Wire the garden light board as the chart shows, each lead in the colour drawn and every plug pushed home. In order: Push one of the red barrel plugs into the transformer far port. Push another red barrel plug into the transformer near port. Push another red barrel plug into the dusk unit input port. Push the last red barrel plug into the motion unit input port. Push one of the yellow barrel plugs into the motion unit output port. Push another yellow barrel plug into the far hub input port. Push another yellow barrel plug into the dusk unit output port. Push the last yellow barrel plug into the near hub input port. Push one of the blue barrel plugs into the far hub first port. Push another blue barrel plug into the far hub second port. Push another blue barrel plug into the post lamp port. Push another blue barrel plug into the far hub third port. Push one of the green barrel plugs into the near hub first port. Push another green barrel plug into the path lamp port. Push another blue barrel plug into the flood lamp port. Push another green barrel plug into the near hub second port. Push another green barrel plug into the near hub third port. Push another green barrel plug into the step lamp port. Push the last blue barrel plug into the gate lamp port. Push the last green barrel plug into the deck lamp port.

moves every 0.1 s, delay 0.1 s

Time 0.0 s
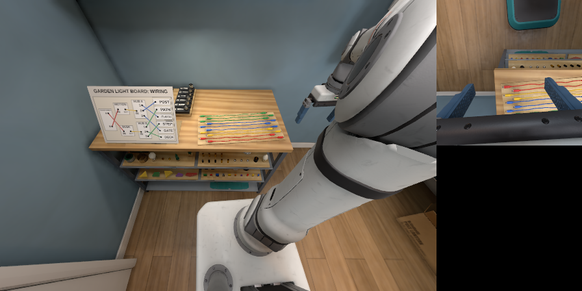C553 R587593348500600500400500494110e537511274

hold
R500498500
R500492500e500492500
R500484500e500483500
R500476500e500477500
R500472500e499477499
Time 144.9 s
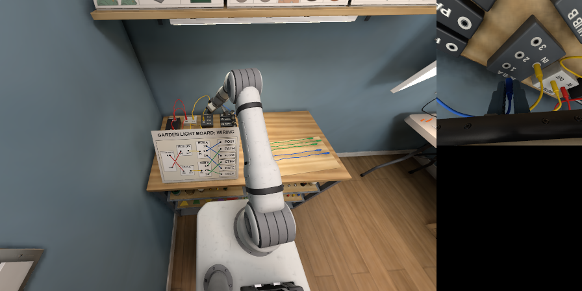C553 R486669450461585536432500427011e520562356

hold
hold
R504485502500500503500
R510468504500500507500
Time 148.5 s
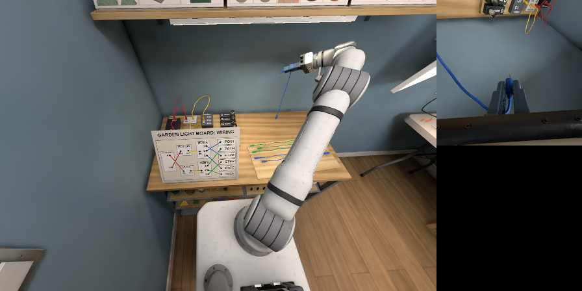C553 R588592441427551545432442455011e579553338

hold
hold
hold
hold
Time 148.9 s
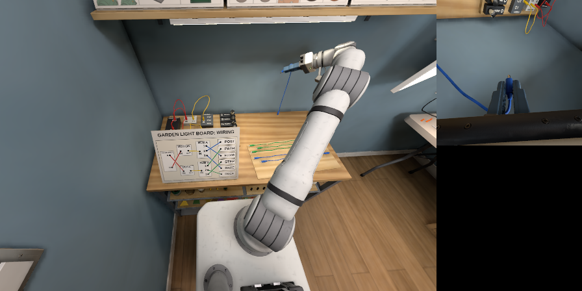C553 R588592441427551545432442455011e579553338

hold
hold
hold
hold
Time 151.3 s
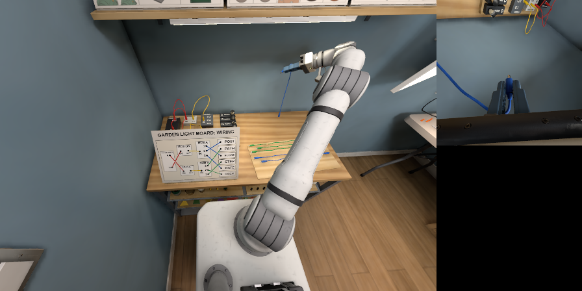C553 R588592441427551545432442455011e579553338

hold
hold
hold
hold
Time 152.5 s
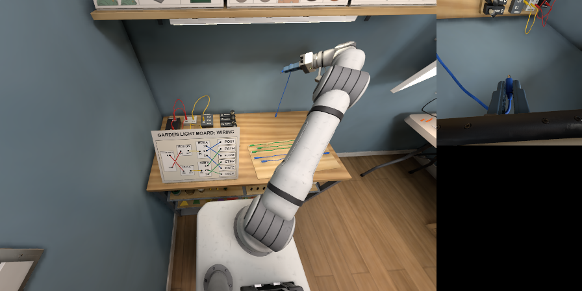C553 R588592441427551545432442455011e579553338

hold
hold
hold
hold
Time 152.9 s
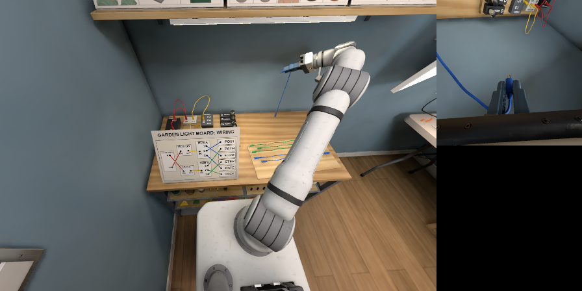C553 R588592441427551545432442455011e579553338

hold
hold
hold
hold
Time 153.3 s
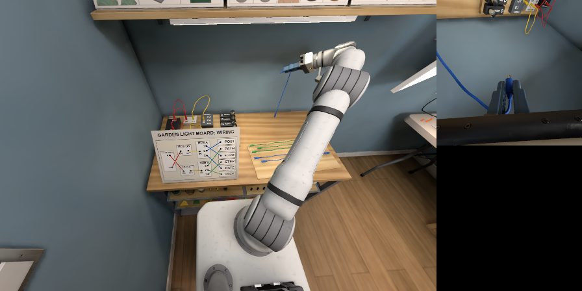C553 R588592441427551545432442455011e579553338

hold
hold
hold
hold
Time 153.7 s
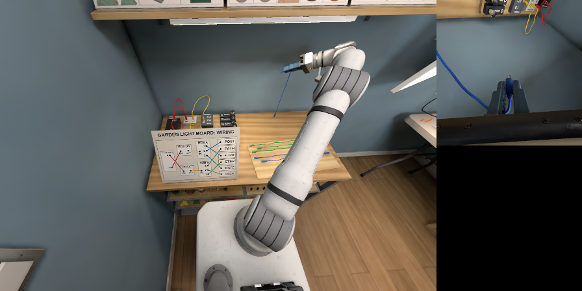C553 R588592441427551545432442455011e579553338

hold
hold
hold
hold
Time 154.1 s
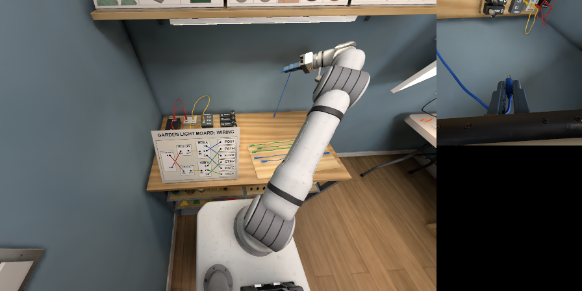C553 R588592441427551545432442455011e579553338

hold
hold
hold
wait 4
R490510498502499498500
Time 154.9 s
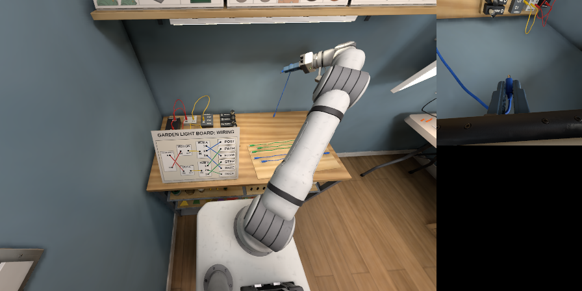C553 R588592441427551545432442455011e579553338

R480521496503499495500
R469530495504498492500
R464532495504497491500
R460534497503496491500
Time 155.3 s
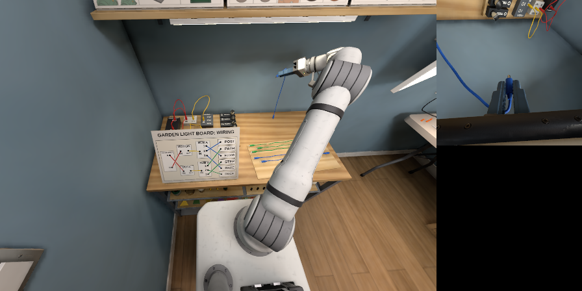C553 R581600440429553546430447452011e575548337

R456533500503496491500
R450534502503496491500
R447534503503496491500
R445535503503496491500
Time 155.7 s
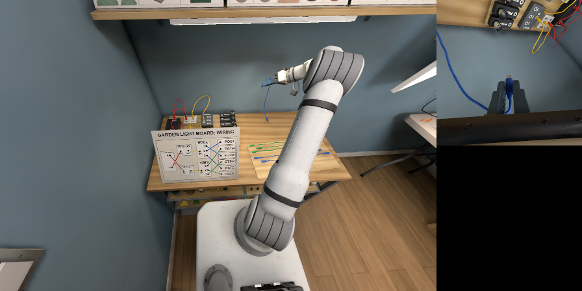C553 R563613440433560545427459446011e565543337

R445535504503495491500
R445536504503495491500
R445536505502495491500
R445535505502496490500
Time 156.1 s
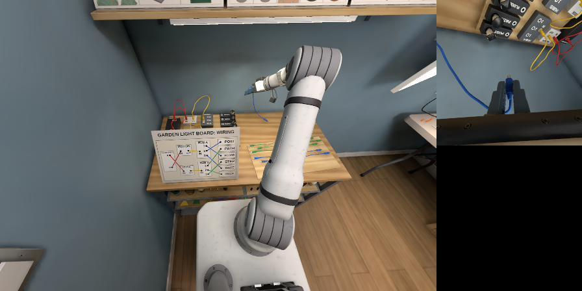C553 R541628442438566543426470440011e554543340

R445535505502495490500
R445535505502495490500
R445535506501495490500
R446535507501495489500
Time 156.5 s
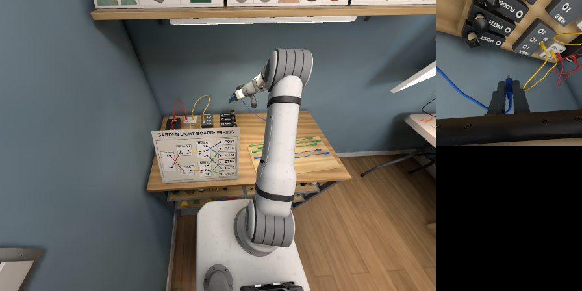C553 R519642445445573540427482434011e542546346

R448533508501495489500
R454530507501496491500
R462526505501496492500
R471525504500497493500
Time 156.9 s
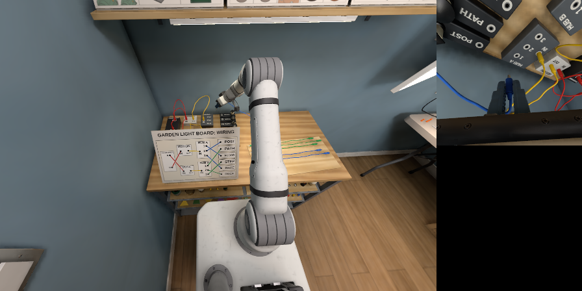C553 R496657448454581537430494428011e527555353

R478524504500499494500
R485524503500500495500
R490520501500500496500
R495512501
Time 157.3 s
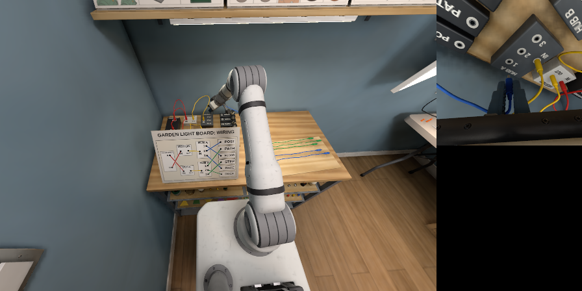C553 R488666450460584536432499427011e521560355

hold
hold
hold
hold
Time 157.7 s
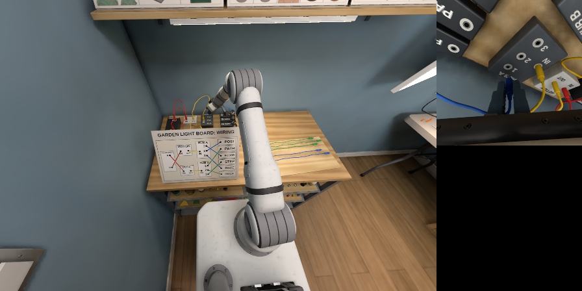C553 R487669450462585536432500427011e520563356

hold
R500503499
R501507499
R501510500
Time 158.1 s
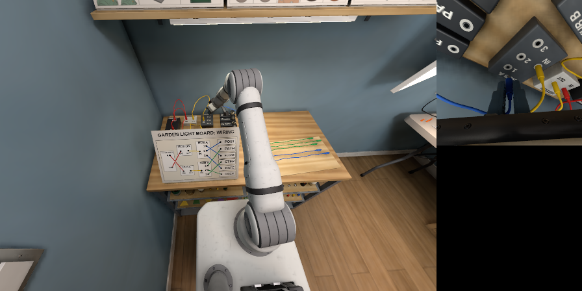C553 R487670450461585536432500427011e520563357

R501509500
R500508500
R500509499
R500510500
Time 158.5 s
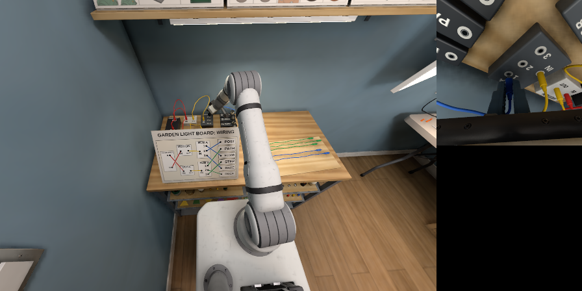C553 R487674450461585536432500427011e520565358

R500510500
R500512499
R500515499
R500514500
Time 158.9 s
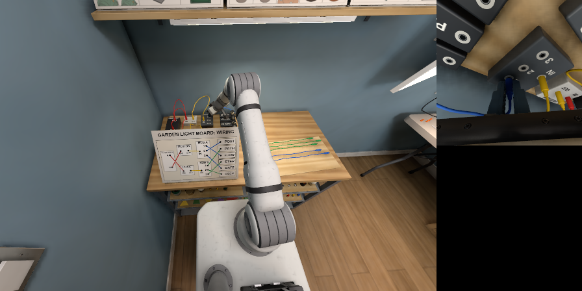C553 R487676451461584537432500427011e520567359

R499512500
R500506499
R500502499
hold
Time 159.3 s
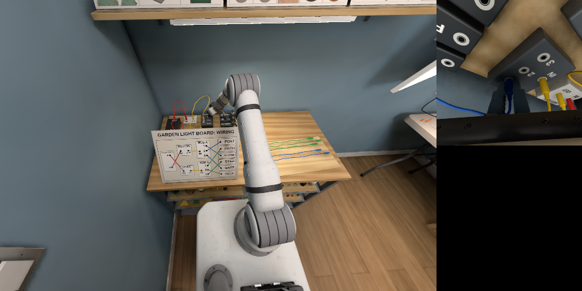C553 R487677450461584537432500427011e520567359

hold
hold
R500501499500500500510
R501498499500500500508
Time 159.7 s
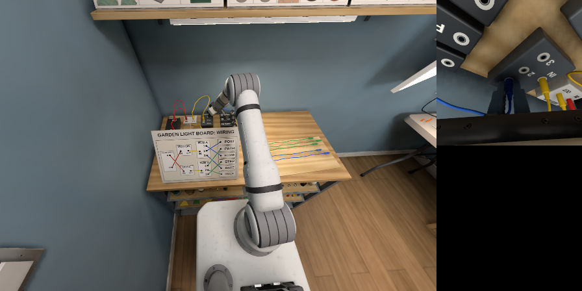C553 R487677450461585537431500427011e520567359

R505486495
R511471490499501500500
R521459481494506502500
R529457474487512504500
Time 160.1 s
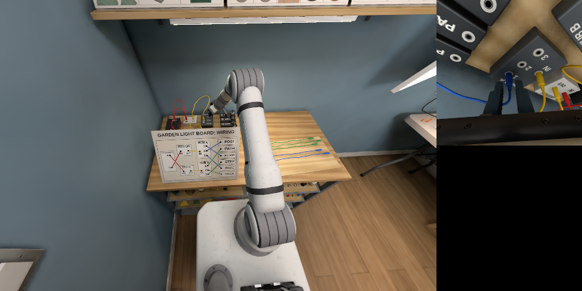C553 R490670447461585536431499428019e521562356

R534461470481517506500
R535469468477521507500
R536476467475523507500
R536481466474523508500
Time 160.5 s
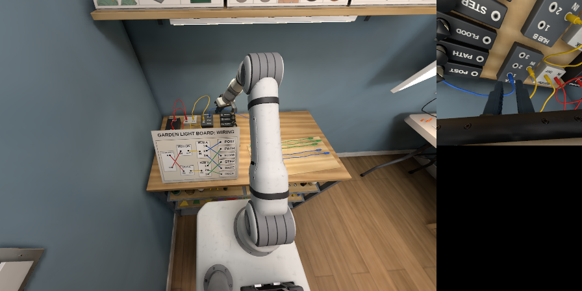C553 R503655435461589524416476450019e528549348

R536485464474523508500
R537490462474523508500
R537495460475523507500
R537500459475523507500
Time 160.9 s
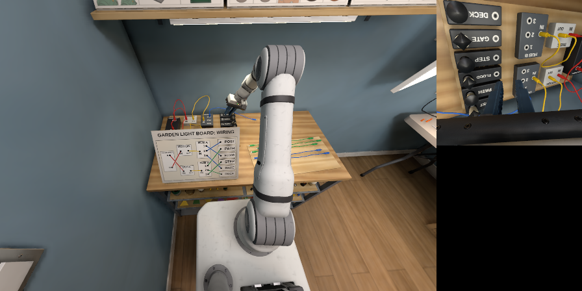C553 R517650421455589506411456491019e537543343

R537503458475523508500
R538506458474523508500
R538508458474523508500
R537508458474523508500
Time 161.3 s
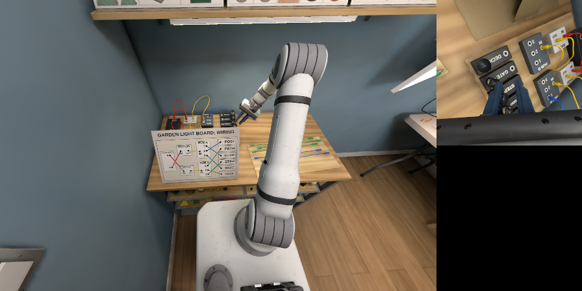C553 R532651404445583492420451535019e547541340

R537508458475523508500
R537509459475523507500
R538513460475523507500
R538518463475522507500
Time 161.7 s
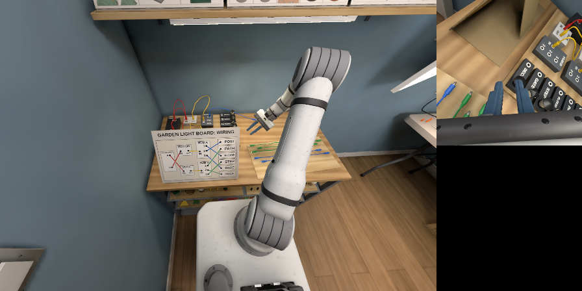C553 R546654387433572485443462573019e560543338

R539527466476522508500
R539534470477522507500
R535540476479519506500
R529540484483515505500
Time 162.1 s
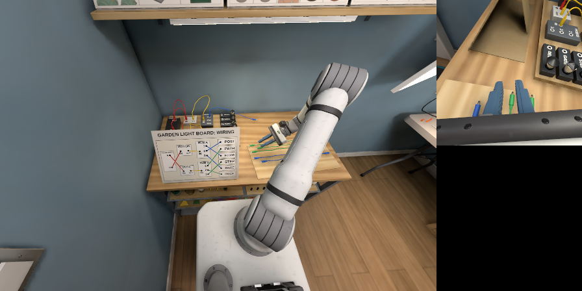C553 R561666373421559487473486595019e577552338

R521534490488510503500
R514524494493507502500
R507512497
R502504499499501500500
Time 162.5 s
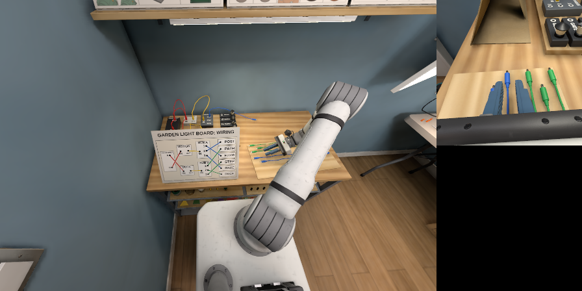C553 R569678369416553489487499599019e589565340

hold
R499500500
hold
R495503499
R485509496
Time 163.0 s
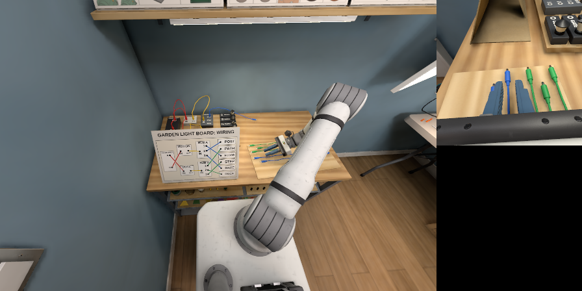C553 R569678369416553489487500599019e589566340

R478513495
R478513495
R484512496
R489510497
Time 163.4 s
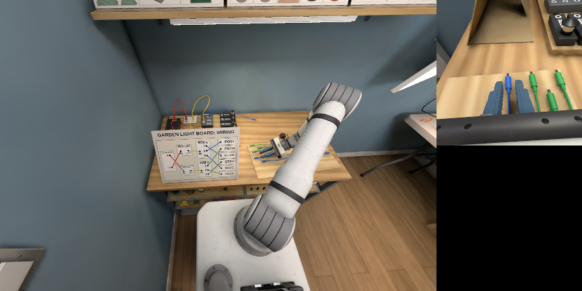C553 R562682368416553489487500599019e587568343

R492510498
R495510499
R496508499
hold
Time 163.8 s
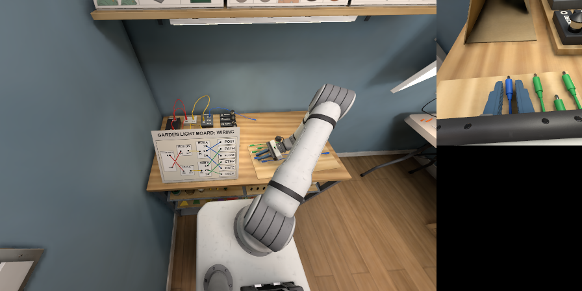C553 R558687367416553489487500599019e587571345

R499502500500500500481
hold
hold
hold
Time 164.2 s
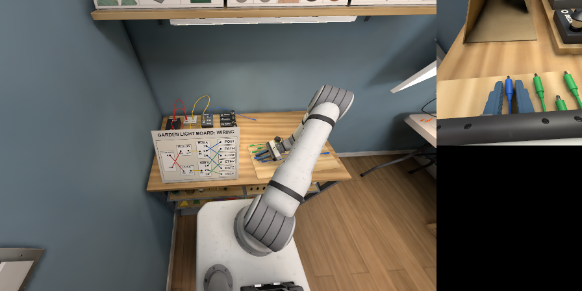C553 R558687367416553489487500599017e587571345

hold
hold
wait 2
R502487501
R504471501501500498500
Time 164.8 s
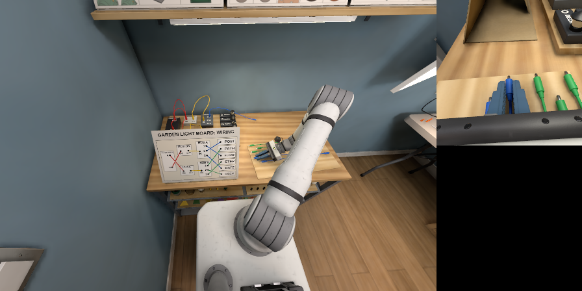C553 R558687367416553489487500599011e587571345

R507451501504499496500
R510441500507498494500
R516437502513497492500
R520438502518496490500
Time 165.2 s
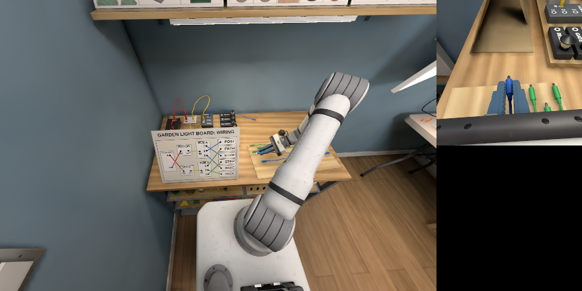C553 R561668367420559492485494599011e580549334

R523438503522495488500
R524439503525494487500
R525439505527493488500
R526439506528491489500
